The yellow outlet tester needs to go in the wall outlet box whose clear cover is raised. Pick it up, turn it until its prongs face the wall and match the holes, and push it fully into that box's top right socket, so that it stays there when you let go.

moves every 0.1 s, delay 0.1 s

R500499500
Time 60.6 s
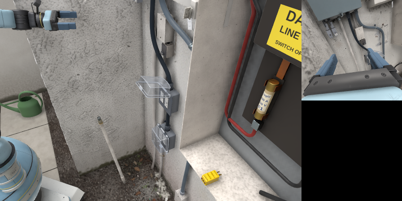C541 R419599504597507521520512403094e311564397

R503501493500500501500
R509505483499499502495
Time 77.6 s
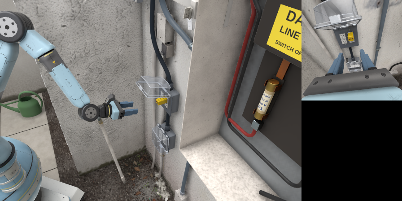C541 R485693459585527545547500412050e372588458

hold
hold
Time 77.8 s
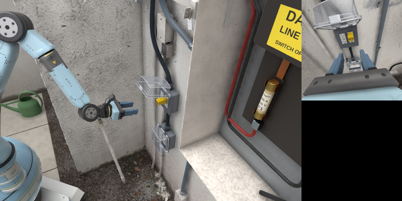C541 R485693459585527545547500412050e372589458

hold
hold
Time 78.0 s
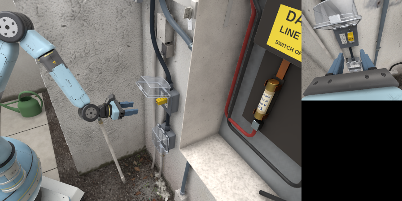C541 R485693459585527545547500412050e372589458

hold
hold
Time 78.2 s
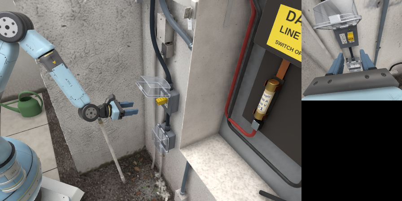C541 R485693459585527545547500412050e372589458

hold
hold
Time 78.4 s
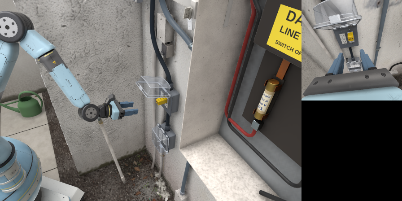C541 R485693459585527545547500412050e372589458

hold
hold
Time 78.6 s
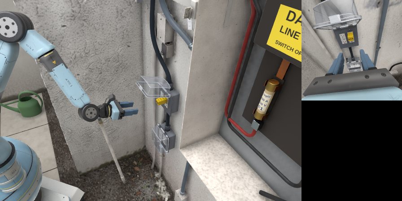C541 R485693459585527545547500412050e372589458

hold
hold
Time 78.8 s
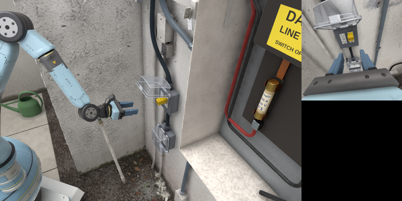C541 R485693459585527545547500412050e372589458

hold
hold
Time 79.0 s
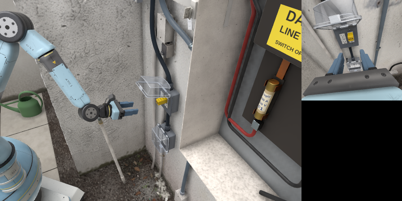C541 R485693459585527545547500412050e372589458

done
